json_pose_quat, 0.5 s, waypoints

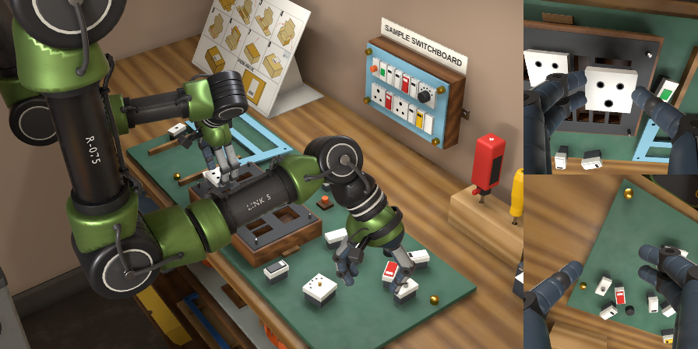R 457 -312 165, 0 0 -100, -53 85 0, 56, tips 0 -37 146, 12 36 147, -12 36 147. L 442 175 109, 1 0 -100, -1 100 0, 43, tips 0 29 145, 12 -31 147, -12 -31 147. Base. Camera -122 -948 1006, 41 69 -59, 84 -55 -6
{"right": {"position": [0.457, -0.312, 0.165], "rotation": [0.000, -0.275, 0.961, 0.000], "gripper": 0.056, "thumb": [0.000, -0.037, 0.146], "index": [0.012, 0.036, 0.147], "middle": [-0.012, 0.036, 0.147]}, "left": {"position": [0.442, 0.175, 0.109], "rotation": [0.003, -0.005, 1.000, 0.002], "gripper": 0.043, "thumb": [0.000, 0.029, 0.145], "index": [0.012, -0.031, 0.147], "middle": [-0.012, -0.031, 0.147]}, "base": [0.000, 0.000, 0.000]}

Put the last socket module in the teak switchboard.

{"right": {"position": [0.456, -0.312, 0.165], "rotation": [0.000, -0.274, 0.962, 0.001], "gripper": 0.057}, "left": {"position": [0.441, 0.178, 0.093], "rotation": [-0.002, 0.003, 1.000, -0.011], "gripper": 0.028, "thumb": [0.000, 0.011, 0.139], "index": [0.012, -0.015, 0.143], "middle": [-0.012, -0.014, 0.143]}}
